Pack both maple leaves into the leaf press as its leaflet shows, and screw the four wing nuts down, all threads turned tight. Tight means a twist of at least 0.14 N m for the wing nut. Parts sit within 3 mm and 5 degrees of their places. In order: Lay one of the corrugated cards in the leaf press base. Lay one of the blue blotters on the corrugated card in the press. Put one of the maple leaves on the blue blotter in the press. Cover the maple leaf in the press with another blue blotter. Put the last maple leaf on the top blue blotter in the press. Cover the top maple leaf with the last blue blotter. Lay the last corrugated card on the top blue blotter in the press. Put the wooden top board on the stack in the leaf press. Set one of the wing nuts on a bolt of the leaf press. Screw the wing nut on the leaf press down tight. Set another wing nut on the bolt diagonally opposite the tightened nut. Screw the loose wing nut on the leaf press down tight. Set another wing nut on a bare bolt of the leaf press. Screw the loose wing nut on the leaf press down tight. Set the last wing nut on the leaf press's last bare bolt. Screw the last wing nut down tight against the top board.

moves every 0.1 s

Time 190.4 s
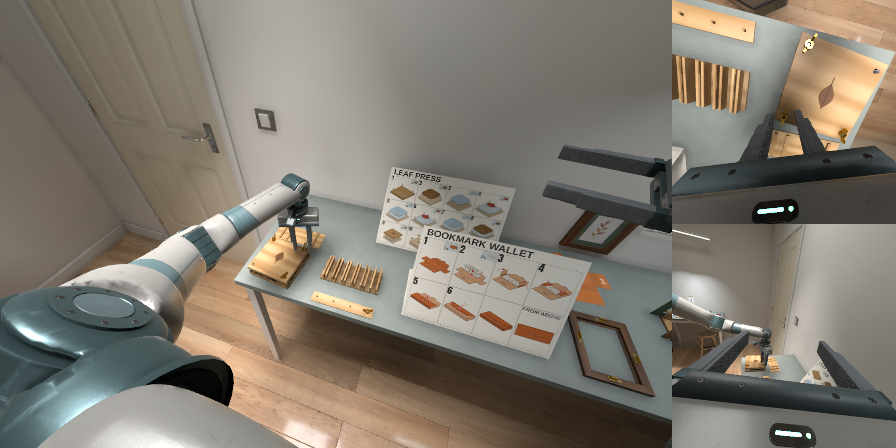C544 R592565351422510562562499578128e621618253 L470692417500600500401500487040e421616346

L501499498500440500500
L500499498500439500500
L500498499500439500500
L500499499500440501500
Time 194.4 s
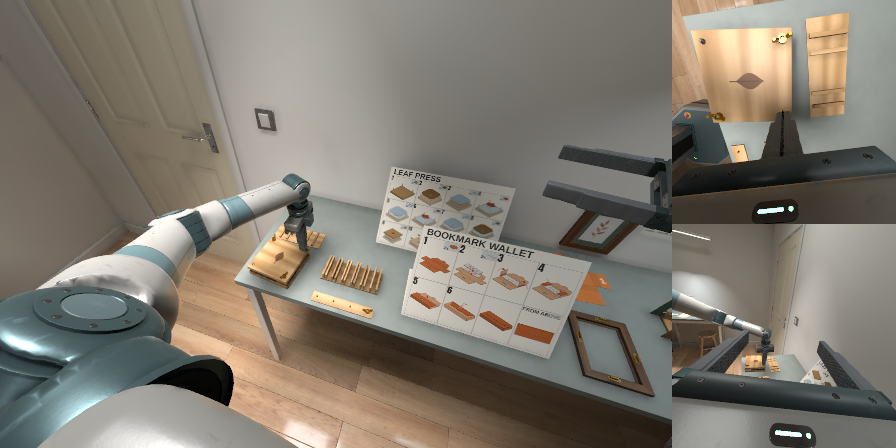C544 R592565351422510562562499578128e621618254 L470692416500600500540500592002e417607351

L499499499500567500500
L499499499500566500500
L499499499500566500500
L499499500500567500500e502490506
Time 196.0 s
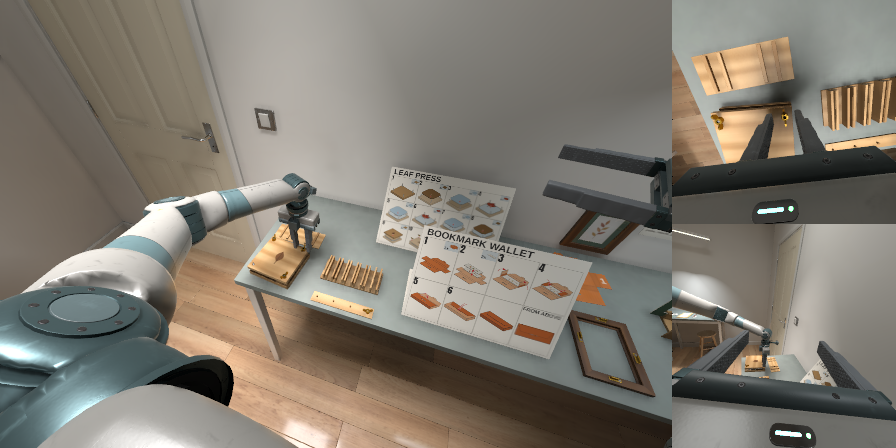C544 R592565351422510562562500578128e621618253 L470692416500600499593500464040e416601354

L500498498501477500500
L500498498500455500500
L501498499500440500500
L500498499500435500500
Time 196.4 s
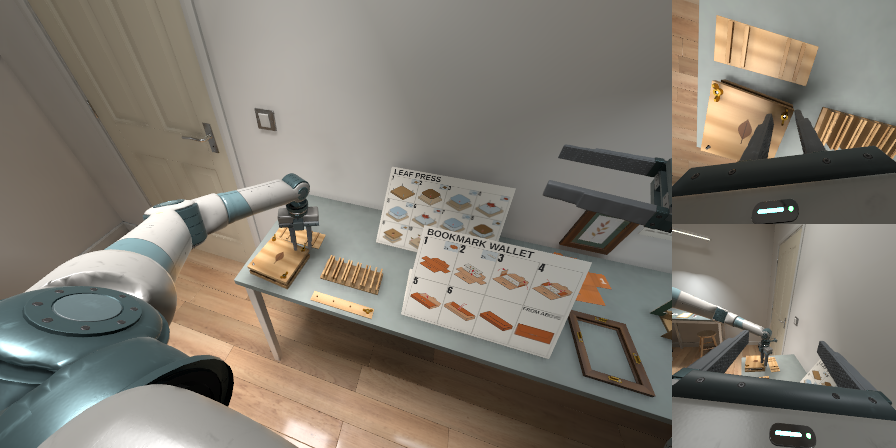C544 R592565351422510562562499578128e621618253 L470692416500600500598500518040e416603353

L500499499500434501500
L500498498500433500500
L500499498500433500500
L500499498500433500500e506507498
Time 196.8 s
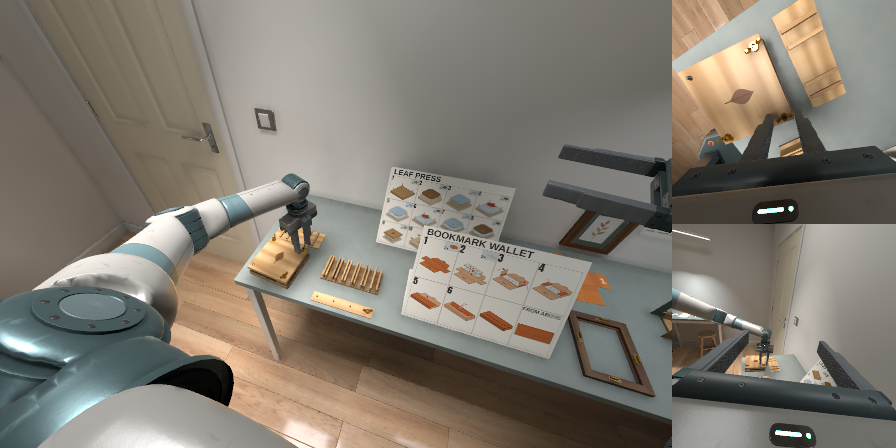C544 R592565351422510562562499578128e621618253 L470692416501600500554500584040e416606352

L500499499500434501500
L500499499500434501500
L501499498500433500500
L500498499500433500500
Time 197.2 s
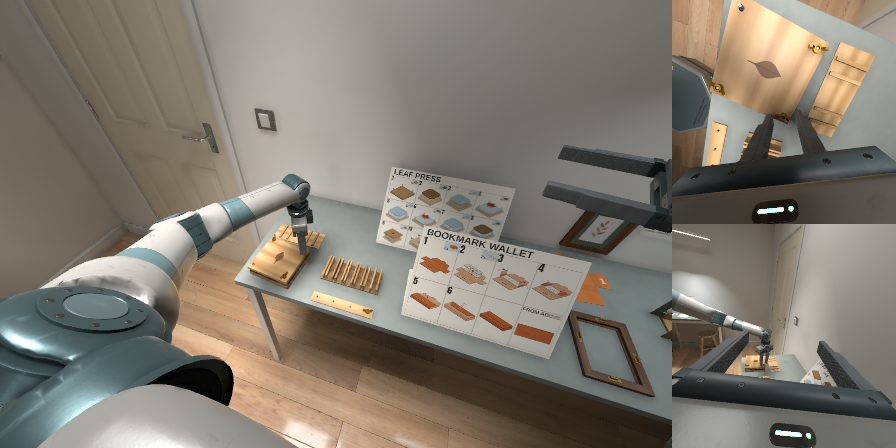C544 R592565351422510562562500578128e621618253 L470692416500600500475500597040e417609350

L500498498500433500500
L500498499500434500500
L500499498500434500500
L500499498500433500500
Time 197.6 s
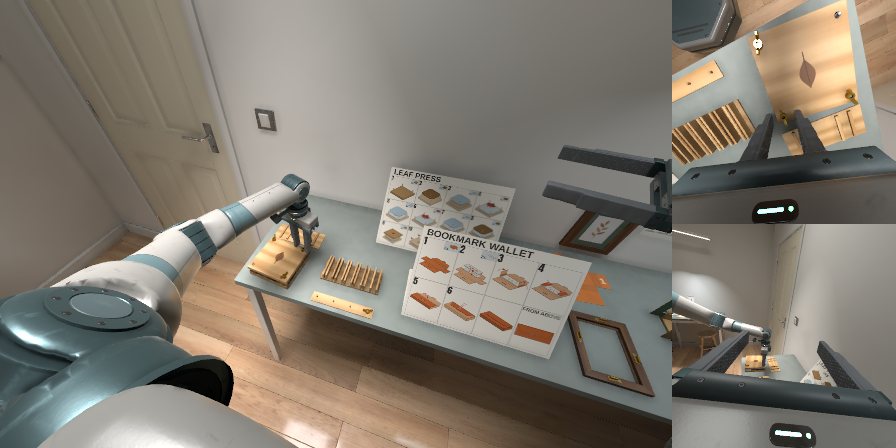C544 R592565351422510562562499578128e621618253 L470692417500600500412500548040e419613348

L501499498500433500500
L501499498500433500500e511510497
L500498499500434500500
L500498499500434500500
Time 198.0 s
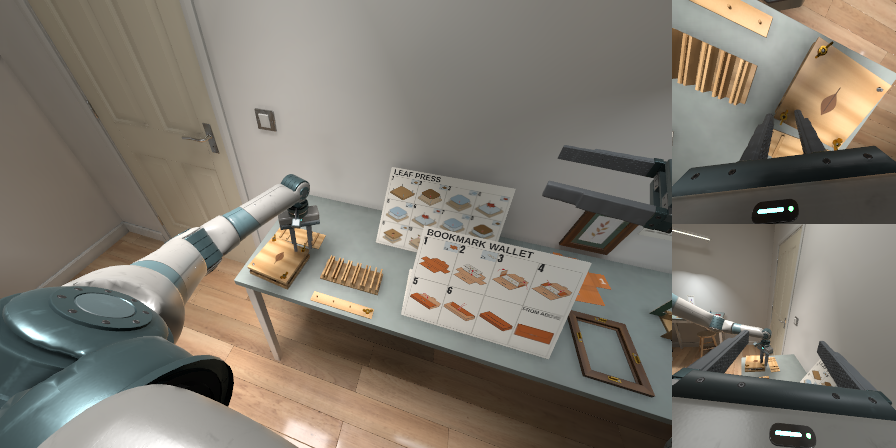C544 R592565351422510562562499578128e621618253 L470693416500600500405500468040e421617346

L500499499500433500500
L500499498499433500500
L500499498499433501500
L500499498500434501500
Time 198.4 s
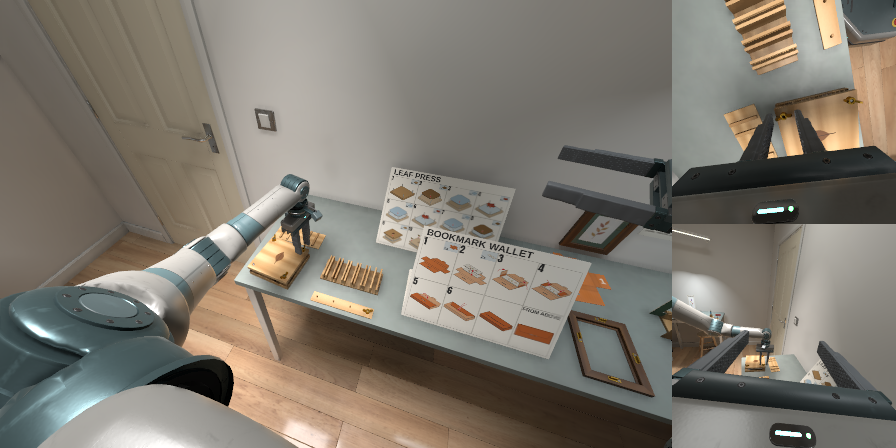C544 R592565351422510562562499578128e621618253 L470693416500600499459499409040e425622343

L500498499500434501500
L500498499501434500500e516513494
L500499498500433500500
L500499498500437501500
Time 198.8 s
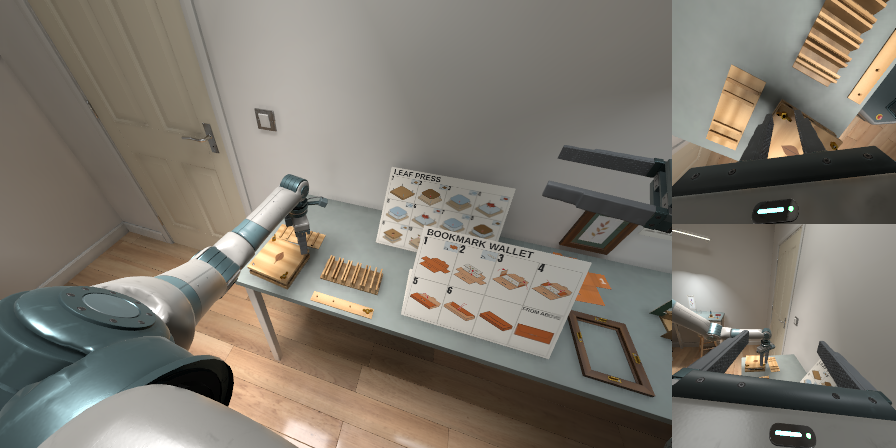C544 R592565351422510562562499578128e621618253 L470692416501600500539499408040e430627340

L501499498500456501500
hold
hold
L500498499500499500460
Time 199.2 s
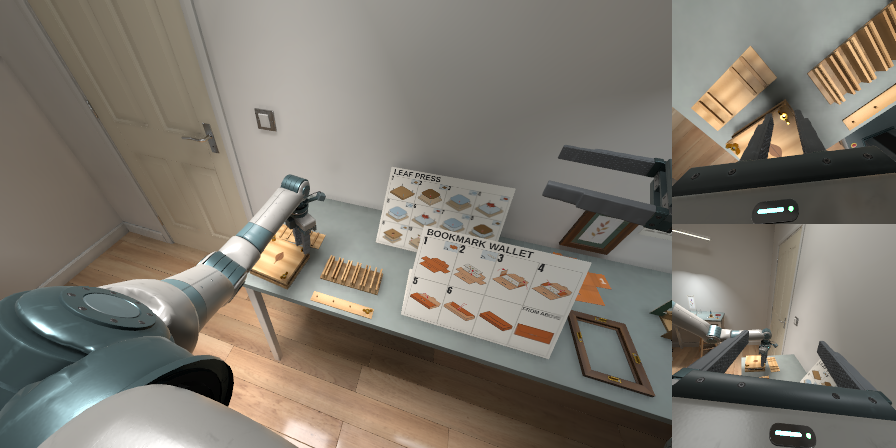C544 R592565351422510562562499578128e621618253 L470692416500600500563500423040e434630339

hold
hold
L500499499
L500499499501504500500
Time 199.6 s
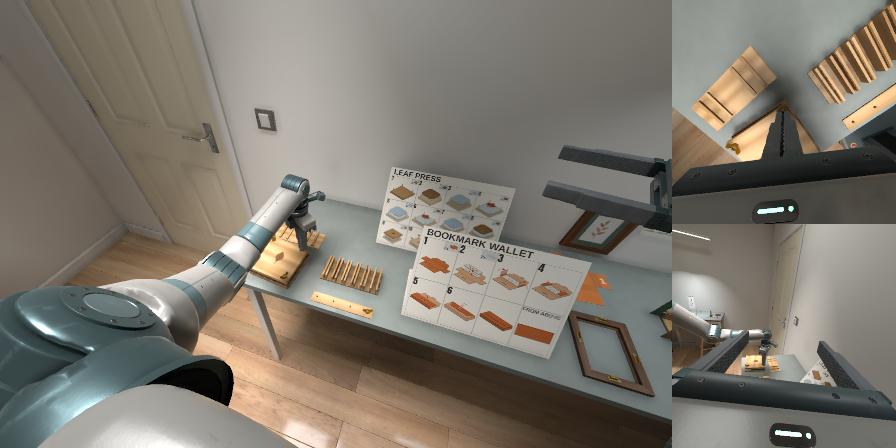C544 R592565351422510562562499578128e621618253 L470692416500600499563499422002e434630339

L500499499501523500500
L500499499500544500500e488489508
L500499499500559500500
L500499499500565499500
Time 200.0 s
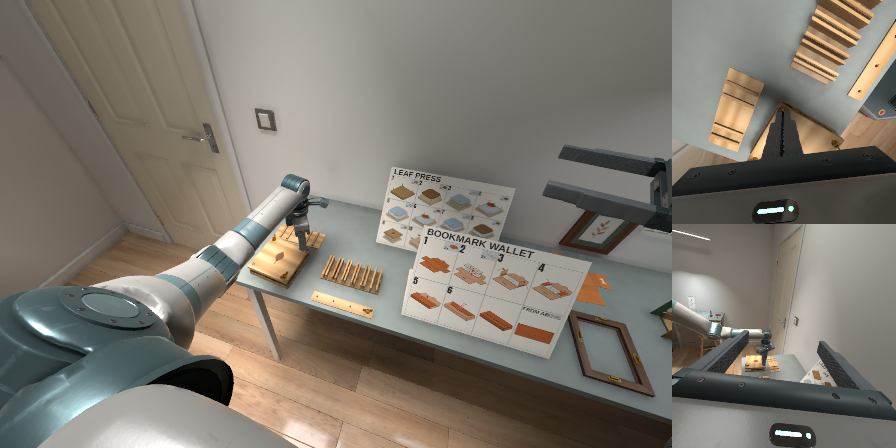C544 R592565351422510562562499578128e621618254 L470692417500600500515500401002e430627341

L500499499500566499500
L500499499500567500500
L500499498500567500500
L500499498500567499500
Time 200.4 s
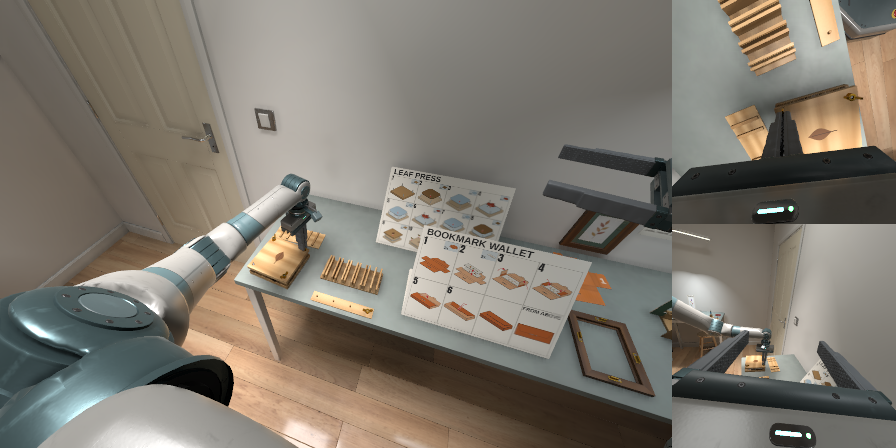C544 R592565351422510562562499578128e621618254 L470692417500600500446500416002e425622344

L500499498500566499500e491484510
L500499498500566500500
L500499498500567500500
L500499498500567500500
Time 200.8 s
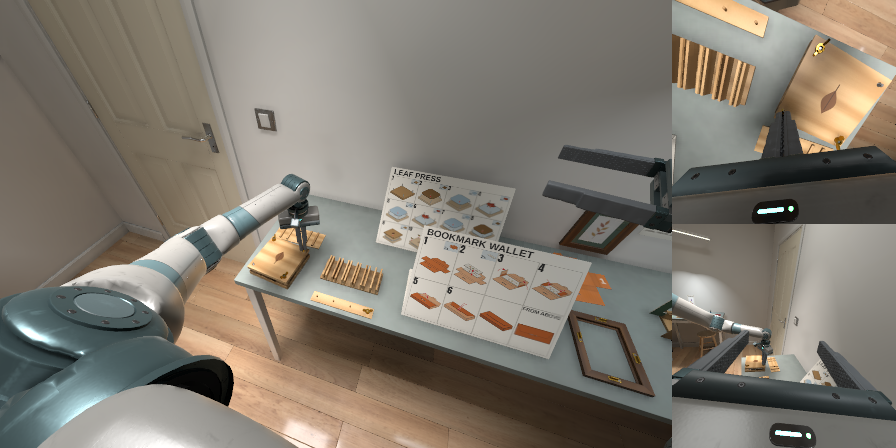C544 R592565351422510562562499578128e621618253 L470692417500600500400500493002e421617346

L500499498500567500500
L499499498500566501500
L499499498500566501500
L499499498500567500500
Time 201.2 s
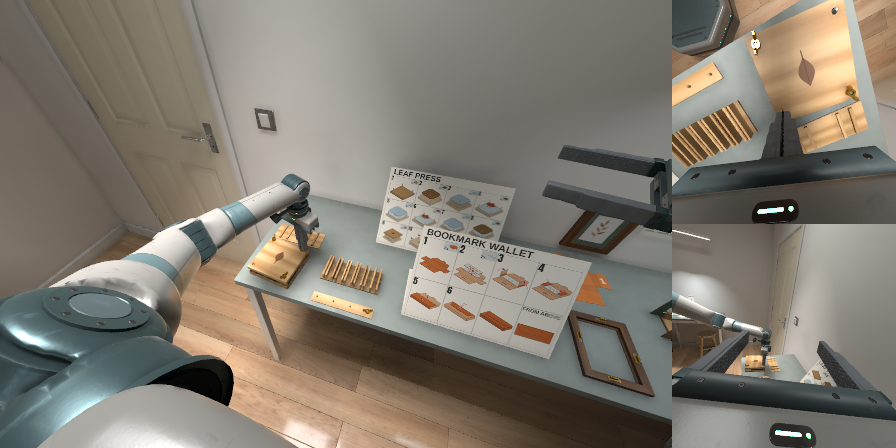C544 R592565351422510562562500578128e621618253 L470692417500600500426500568002e419612348

L499499498500567500500
L499499498500567500500
L499499498500567500500
L499499498501567500500
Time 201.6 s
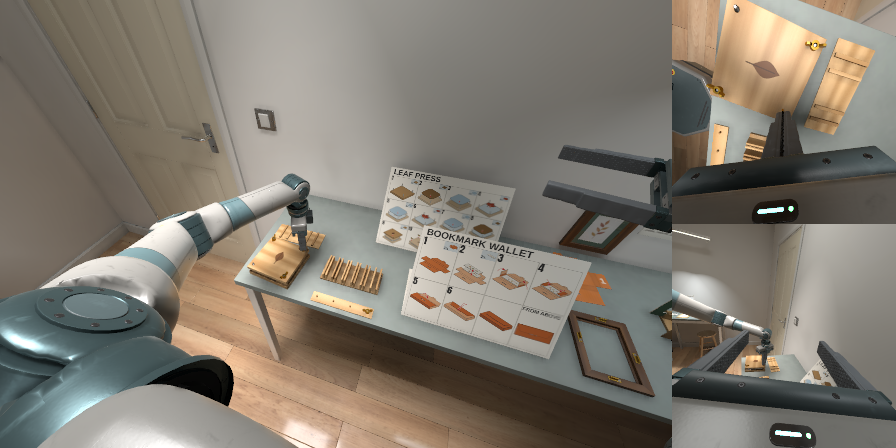C544 R592565351422510562562499578128e621618253 L470692416501600500500500600002e418609350

L499499499501567500500
L499499499501566500500
L499499499500566500500
L499499499500567500500e502489507
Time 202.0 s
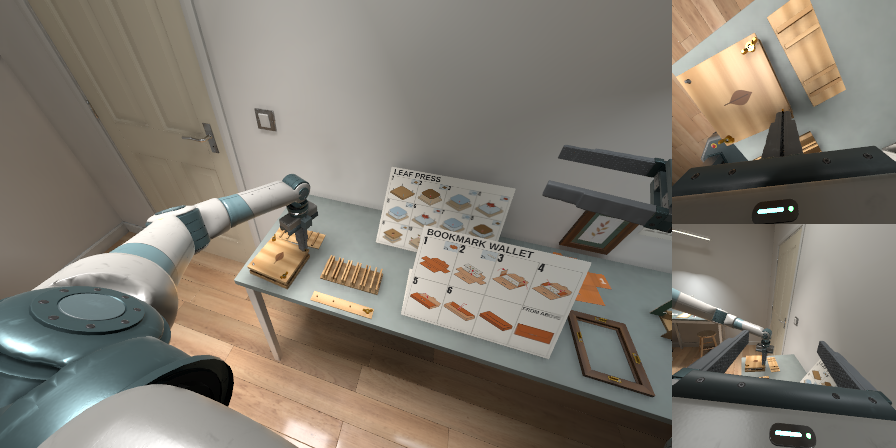C544 R592565351422510562562499578128e621618254 L470693416500600500573500568002e417606352

L499499499500567500500
L499499499500567500500
L499499499500567500500
L499499499500563500500
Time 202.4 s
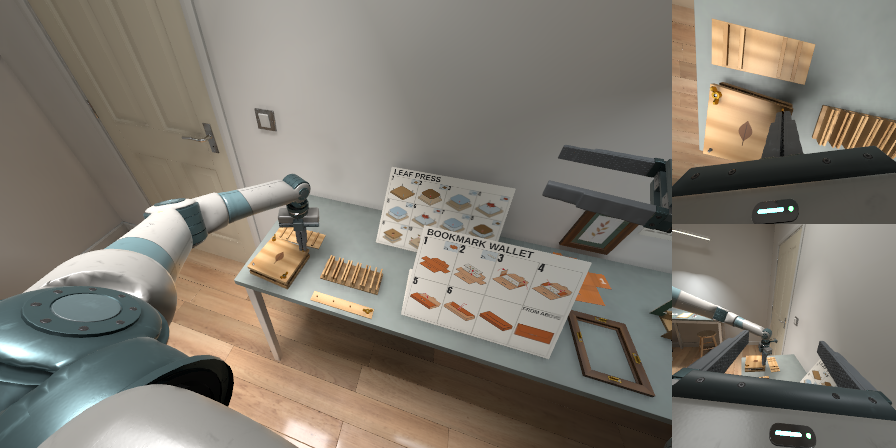C544 R592565351422510562562499578128e621618253 L470693416500600500600500493002e416602354

L499499499500544500500
L499499499500522500500
hold
hold
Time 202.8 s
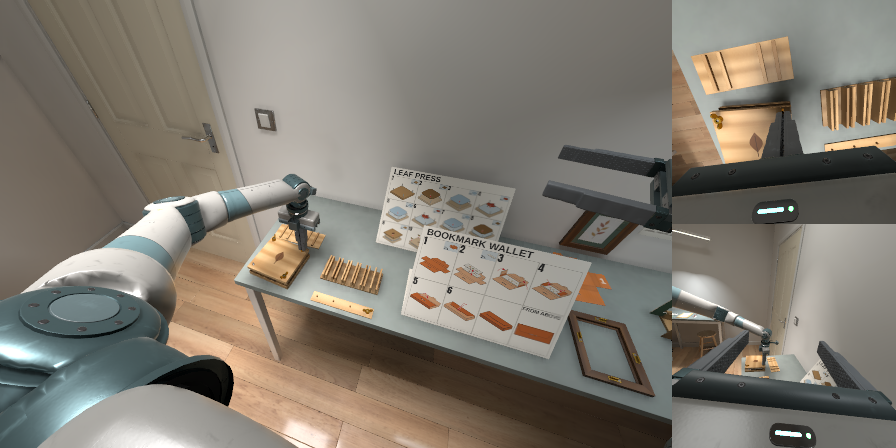C544 R592565351422510562562500578128e621618253 L470693416500600500594500465002e416601354

hold
L500499499500500500538
hold
hold
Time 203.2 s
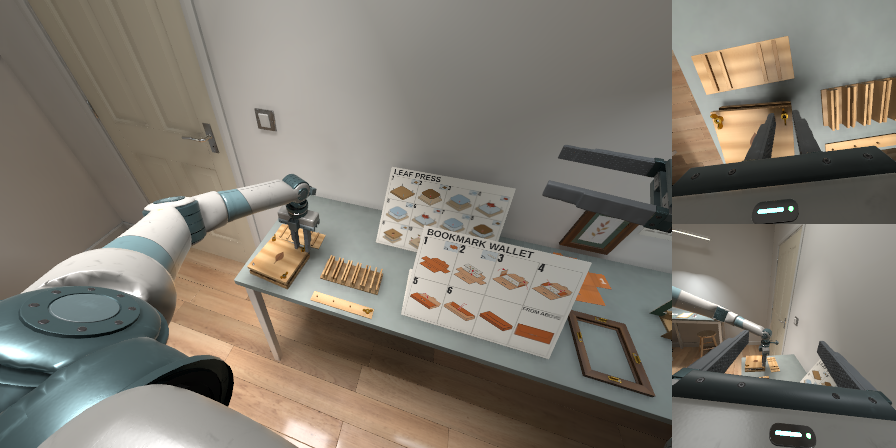C544 R592565351422510562562499578128e621618253 L470693416500600499593500464040e416601354

hold
L501498499501496500500
L501498499501477500500
L500498499500455500500
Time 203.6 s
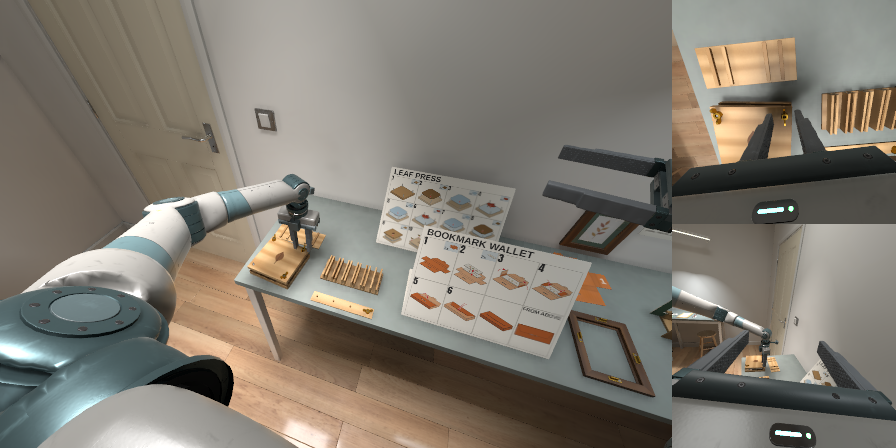C544 R592565351422510562562499578128e621618253 L470693416500600500598500479040e416601354

L500498499500440500500
L500498498500435500500
L500499498500434501500
L500499498500434500500
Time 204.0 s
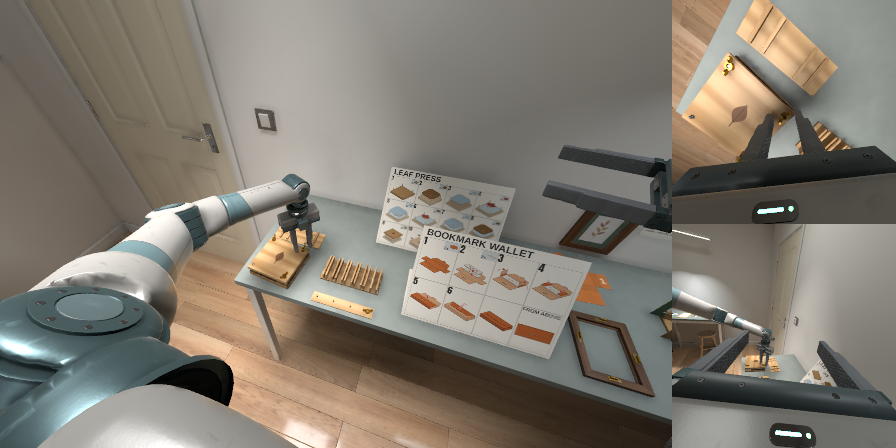C544 R592565351422510562562499578128e621618253 L470692416500600500589500546040e416604352

L500499499500433500500e506507499
L500499499500433500500
L501498499500433500500
L500499498500433500500
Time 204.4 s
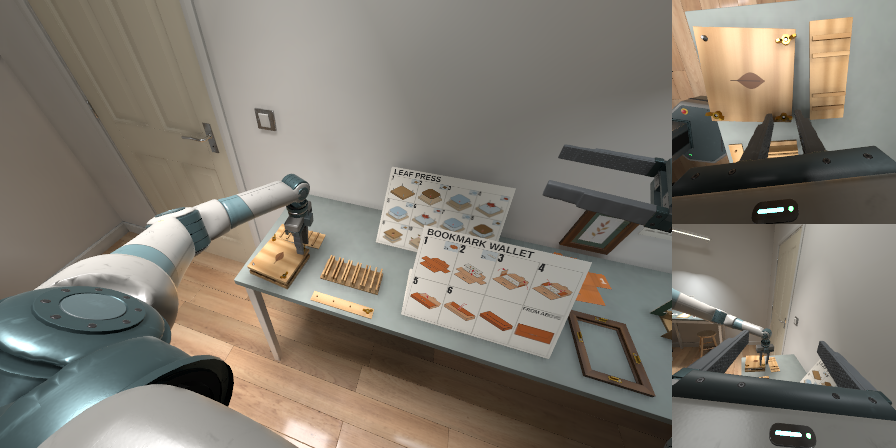C544 R592565351422510562562499578128e621618253 L470692417500600500516500599040e417607351

L500499498500433500500
L500498498500434500500
L500498499499434500500
L500498499499434500500
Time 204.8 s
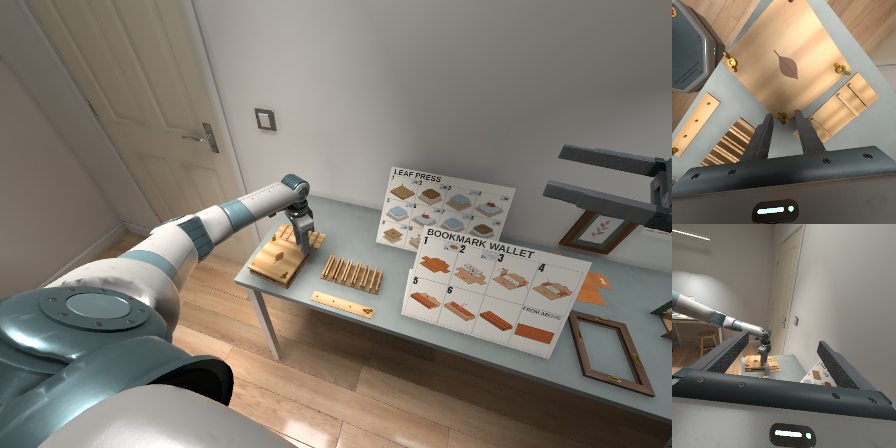C544 R592565351422510562562499578128e621618253 L470692416501600500447500585040e418610349

L501499499500433500500
L500499498500433501500
L501499498500433501500
L500499498500433500500e511511496
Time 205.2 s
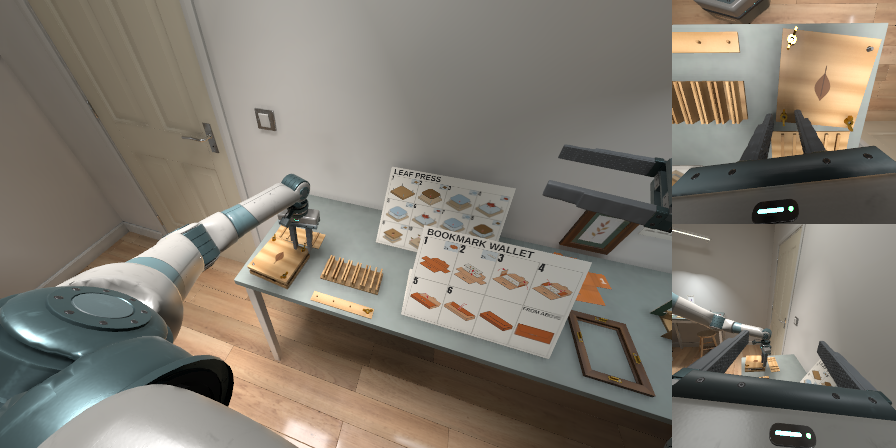C544 R592565351422510562562499578128e621618253 L470692416500600500402500519040e420615347

L500499499500433500500
L500498499500434500500
L500499498500434500500
L500499498500434500500
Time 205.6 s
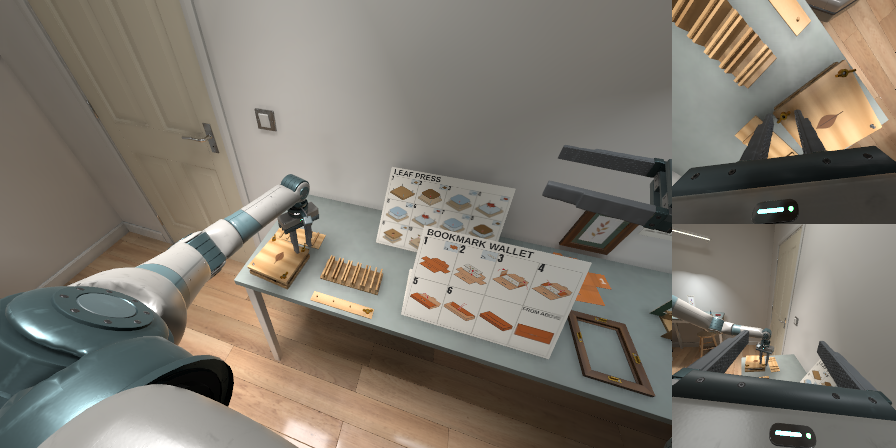C544 R592565351422510562562499578128e621618253 L470693416500600500419500441040e423619345

L501498498500433500500
L500498498500433501500e515512495
L500498499500433501500
L500499499500434501500
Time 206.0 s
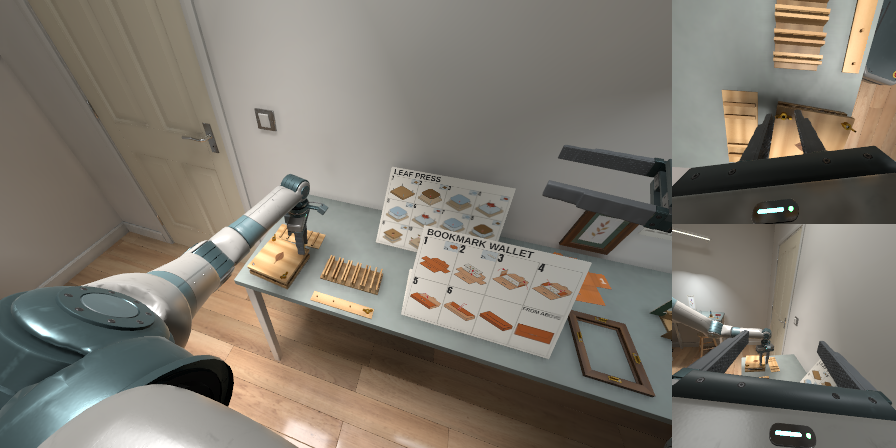C544 R592565351422510562562499578128e621618253 L470692416500600500489500401040e427624342

L500499499500434500500
L500499498500437500500
L500499498500456500500
L500499499500478501500
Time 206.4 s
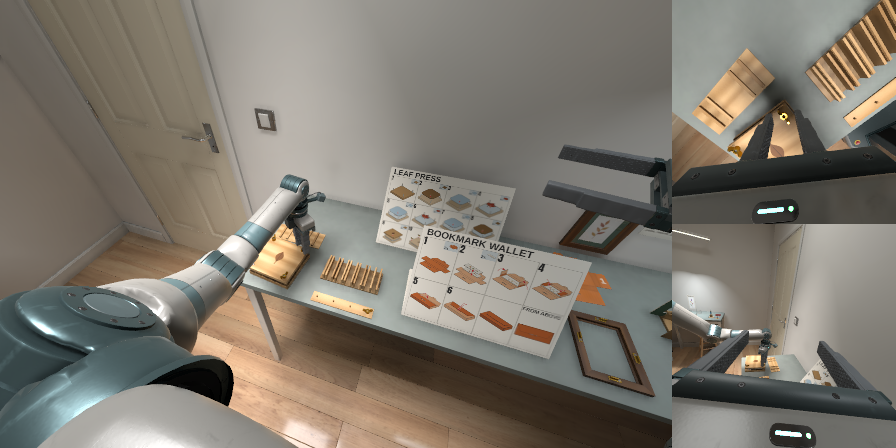C544 R592565351422510562562499578128e621618254 L470693416501600500561499421040e433629339

L500499499
L500498499501499501460
hold
hold
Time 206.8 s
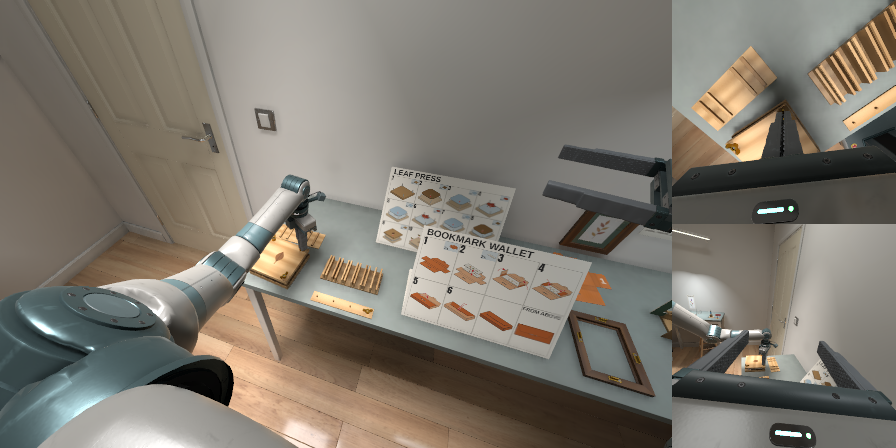C544 R592565351422510562562499578128e621618253 L470692416500600500563500423002e434630339

hold
L500499499500504500500
L500499499500523500500e494491507
L500499499500544500500
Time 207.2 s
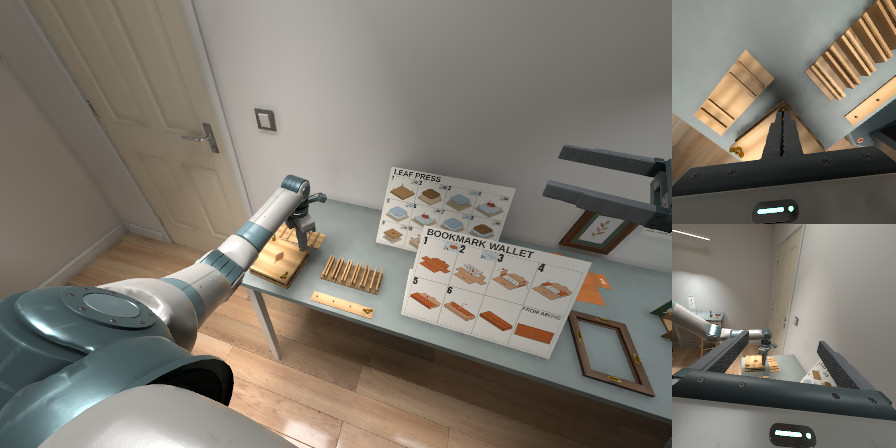C544 R592565351422510562562499578128e621618254 L470693417500600500550500414002e433629339

L500499499500559500500
L500499499500565500500
L500499499500566500500
L500499499500567500500
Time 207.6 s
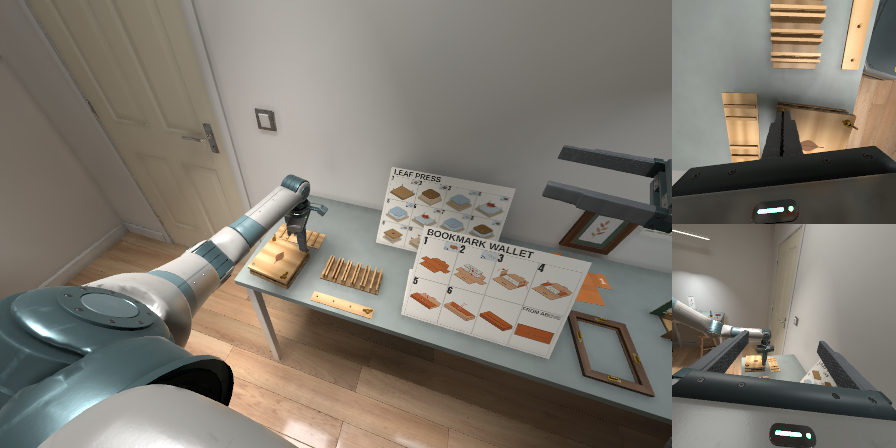C544 R592565351422510562562499578128e621618254 L470693417500600500474500403002e427624342

L500499499500567500500
L500499498500567500500
L500499498500566500500
L500499498500566500500e492484510
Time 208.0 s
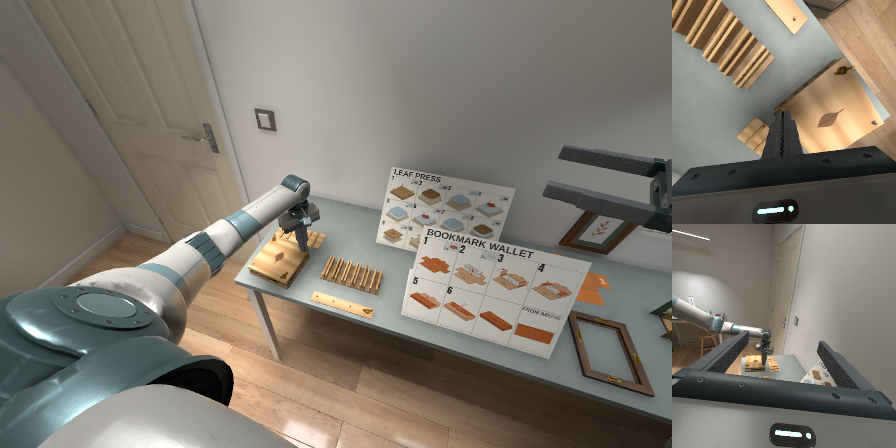C544 R592565351422510562562499578128e621618253 L470693417500600500417500444002e423619345

L500499498500567500500
L500499498500567500500
L499499498500567500500
L499499498500567500500
